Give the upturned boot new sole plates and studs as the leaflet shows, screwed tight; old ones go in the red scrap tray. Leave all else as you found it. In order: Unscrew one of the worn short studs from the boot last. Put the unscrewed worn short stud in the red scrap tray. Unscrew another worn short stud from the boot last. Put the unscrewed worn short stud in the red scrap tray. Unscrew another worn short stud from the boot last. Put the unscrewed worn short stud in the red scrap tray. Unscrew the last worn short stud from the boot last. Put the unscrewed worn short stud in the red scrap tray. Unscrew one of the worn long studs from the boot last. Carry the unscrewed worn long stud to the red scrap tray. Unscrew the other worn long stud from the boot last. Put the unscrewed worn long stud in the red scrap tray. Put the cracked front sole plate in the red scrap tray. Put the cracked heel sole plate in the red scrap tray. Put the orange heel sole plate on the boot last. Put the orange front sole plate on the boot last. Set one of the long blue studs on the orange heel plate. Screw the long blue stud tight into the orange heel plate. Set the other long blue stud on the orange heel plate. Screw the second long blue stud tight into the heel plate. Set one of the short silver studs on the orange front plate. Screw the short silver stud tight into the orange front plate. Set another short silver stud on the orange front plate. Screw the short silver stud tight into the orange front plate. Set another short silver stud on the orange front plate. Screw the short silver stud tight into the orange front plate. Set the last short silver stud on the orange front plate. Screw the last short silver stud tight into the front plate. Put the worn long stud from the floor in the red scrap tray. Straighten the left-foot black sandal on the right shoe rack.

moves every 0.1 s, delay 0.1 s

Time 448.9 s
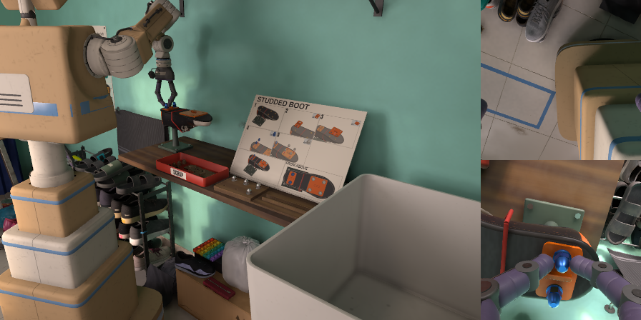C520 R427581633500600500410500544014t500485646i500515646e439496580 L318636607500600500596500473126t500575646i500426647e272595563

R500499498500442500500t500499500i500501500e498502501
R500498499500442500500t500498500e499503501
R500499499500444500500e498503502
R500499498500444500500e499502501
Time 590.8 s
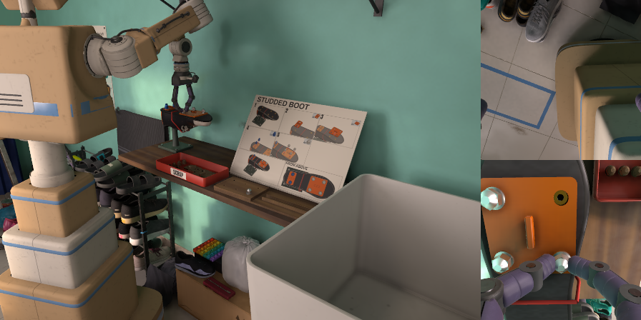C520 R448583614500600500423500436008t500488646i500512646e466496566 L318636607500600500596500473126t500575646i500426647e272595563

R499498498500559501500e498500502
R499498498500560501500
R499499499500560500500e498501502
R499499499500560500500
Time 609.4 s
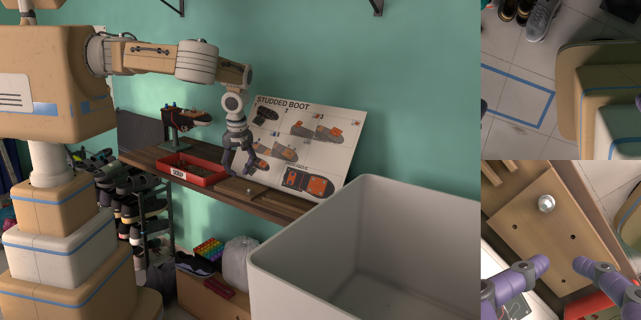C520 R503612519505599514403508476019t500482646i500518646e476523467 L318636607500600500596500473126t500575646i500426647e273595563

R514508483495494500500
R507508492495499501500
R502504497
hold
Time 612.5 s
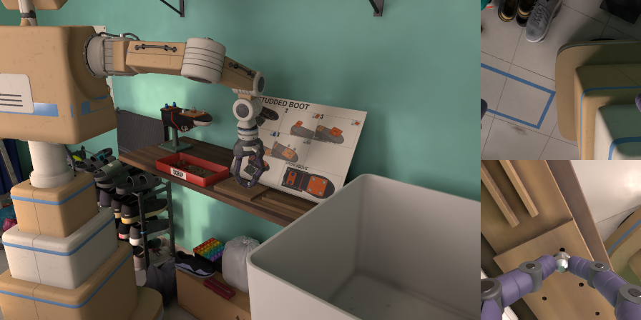C520 R509617512503600504407504463008t500488645i500512646e479522470 L318636607500600500596500473126t500575646i500426647e272595563

hold
hold
hold
hold
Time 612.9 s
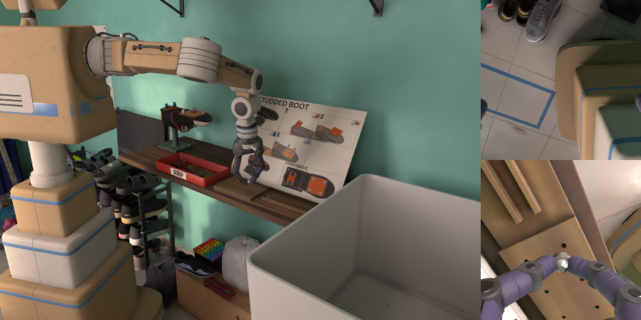C520 R509615512505600508407507463008t500488645i500512646e478522468 L318636607500600500596500473126t500575646i500426647e273595563

R494491505503500499500
R488486512506500498500
R478489523505500499500e497506497
R469494534503500501500
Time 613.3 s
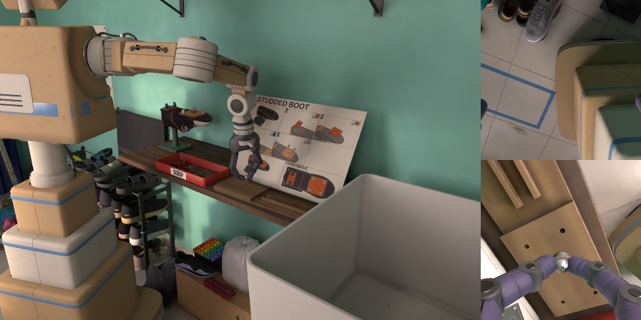C520 R507613515506599511407510463008t500488645i500512646e476522466 L318636607500600500596500473126t500575646i500426647e272595563

R464497542502500504500
R461498546502499505500
R461499546501499506500
R459498546500500506500
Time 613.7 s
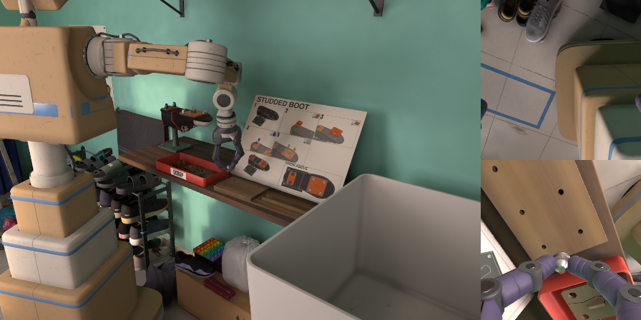C520 R491611534502599515407507463008t500488645i500512646e481524473 L318636607500600500596500473126t500575646i500426647e272595563

R459498546499500506500
R460496545500499506500
R460490544502499508500
R462483541504497508500
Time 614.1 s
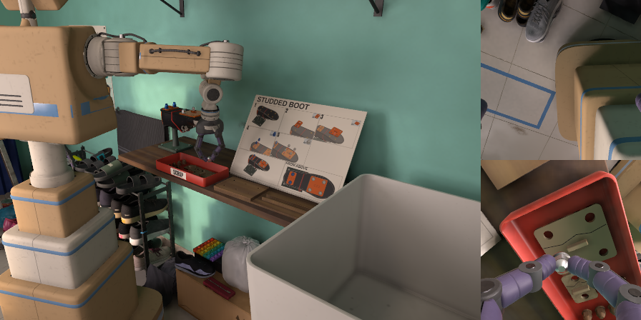C520 R474611554493599514407499463008t500488645i500512646e491525493 L318636607500600500596500473126t500575646i500426647e272595563

R468477534505481503500
R474473526504463497500
R478469521503452492500e503490541
R480467518502447490500e499480544
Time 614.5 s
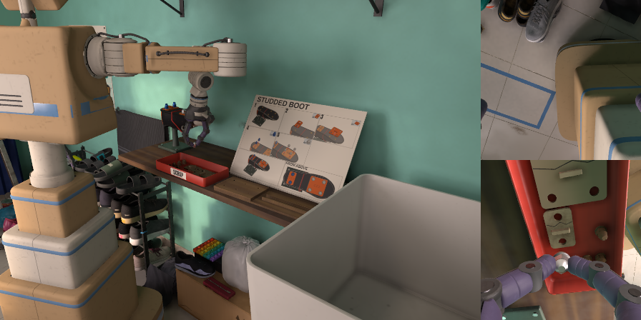C520 R461601568486598515427500432008t500488645i500512646e494525509 L318636607500600500596500473126t500575646i500426647e272595563

R482467516501447490500e495470543
R483467516501445490500e490459540
R485468517500446491500e485453536
R488469521500447492500e478448533
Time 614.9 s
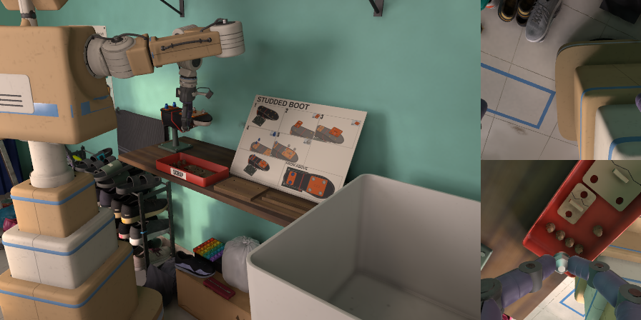C520 R455589574491599509488508401008t500488645i500512646e493513527 L318636607500600500596500473126t500575646i500426647e272595563

R493473527499447493500e474452531
R498478532498445493500e472465534
R503487535498446495500e476481532
R507493537499445497500e478489530
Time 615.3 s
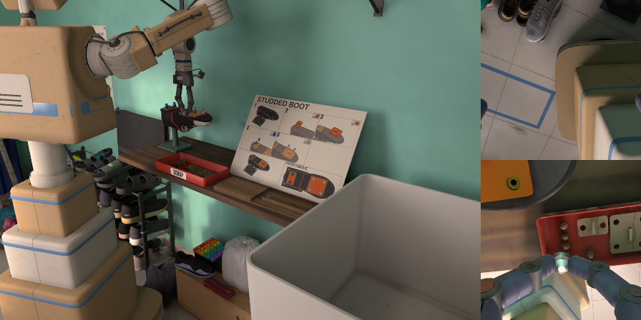C520 R453578587499600501571502429008t500488645i500512646e483494541 L318636607500600500596500473126t500575646i500426647e272595563

R510498535500448499500e481494526
R510501532500453499500e484498523
R508505524501471500500e490506519
R505509515501488500500e496510513
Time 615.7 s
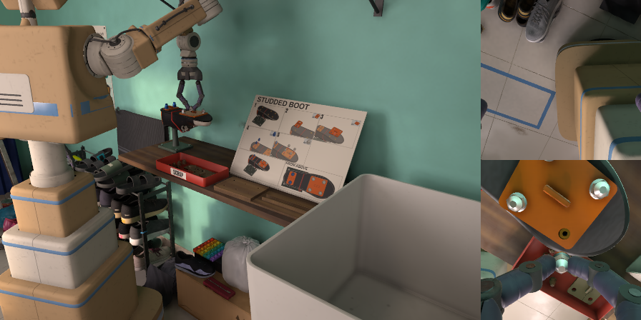C520 R457577602500600499600500492008t500488645i500512646e474490552 L318636607500600500596500473126t500575646i500426647e272595563

R502506506
hold
hold
R499502499
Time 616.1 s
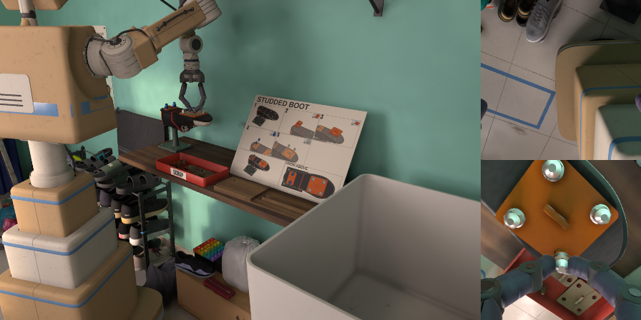C520 R458580605500600500600500496008t500488645i500512646e473493556 L318636607500600500596500473126t500575646i500426647e272595563

R499504499
R499505499
R499504499501501500500
R499502499501504500500
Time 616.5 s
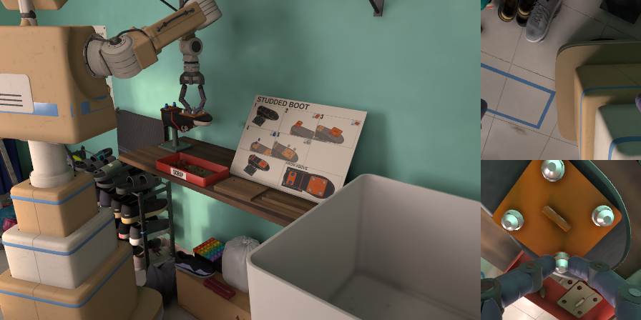C520 R458582605500600500600500496008t500488645i500512646e474494556 L318636607500600500596500473126t500575646i500426647e272595563

R499500499500511500500
R499499499500530500500
R500499499500548500500
R500499499500558500500
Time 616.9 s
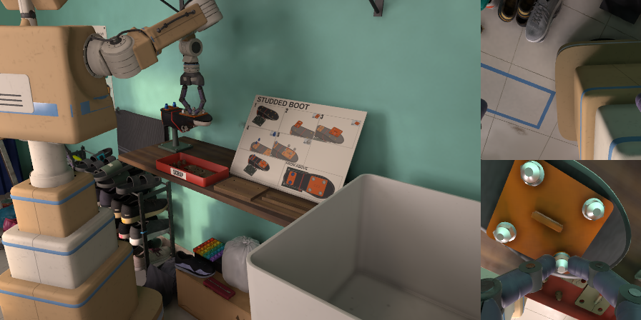C520 R458582605500600500597500475008t500488645i500512646e474495556 L318636607500600500596500473126t500575646i500426647e272595563

R500499499500560500500e500504503
R500499499500560500500e497499503
R499499499500559500500
R499499498500559500500e498500502
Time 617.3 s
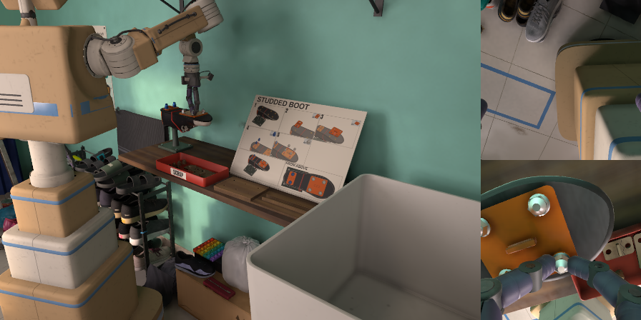C520 R458582605500600500535500406008t500488645i500512646e475496556 L318636607500600500596500473126t500575646i500426647e272595563

R500499498500559500500
R499499498500560500500e499501502
R499499498500560500500e498499502
R499499498500559500500
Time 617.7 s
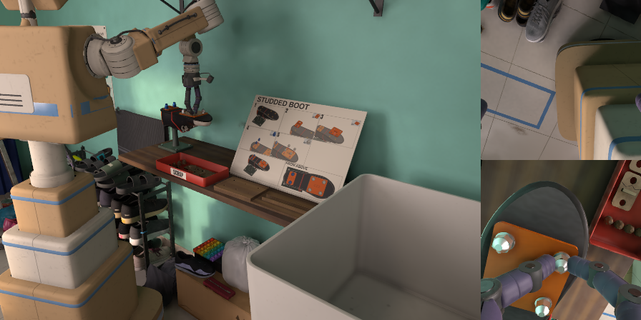C520 R458582605500600500451500413008t500488645i500512645e475497556 L318636607500600500596500473126t500575646i500426647e272595563

R499499498500560500500e499501502
R499499499500559500500e498499502
R499499499500559500500
R499499499500559501500e499501502
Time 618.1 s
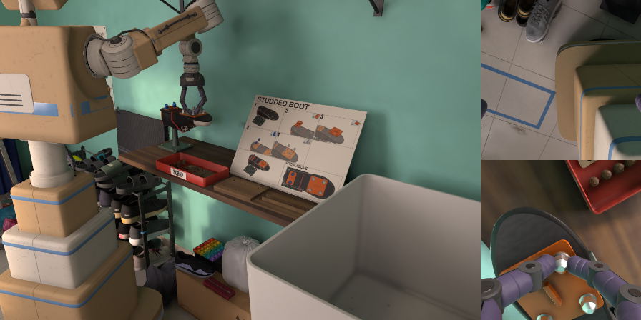C520 R458582605500600500402500481008t500488645i500512645e475497556 L318636607500600500596500473126t500575646i500426647e272595563

R499499499500560500500e498498501
R499499499500559500500
R499499499500560500500e499499501
R499499499500560500500
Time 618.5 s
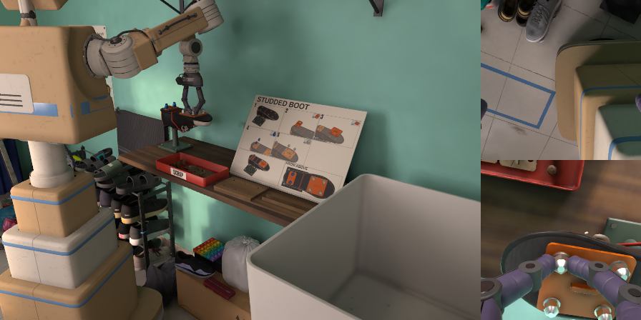C520 R458583605500600500423500564007t500488645i500512645e475497556 L318636607500600500596500473126t500575646i500426647e272595563

R498499499500559500500e500503502
R499499499500560500500e499500501
R499499499500560500500
R499499499500560500500e500503502
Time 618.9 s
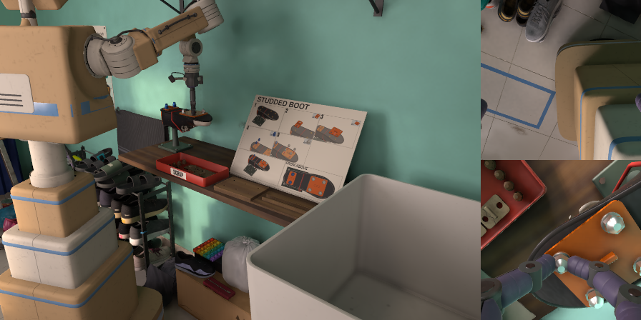C520 R458583605500600500488500599007t500488645i500512645e475497556 L318636607500600500596500473126t500575646i500426647e272595563

R499498499500556500500
R499497499501536500500
R499496499501514500500
hold
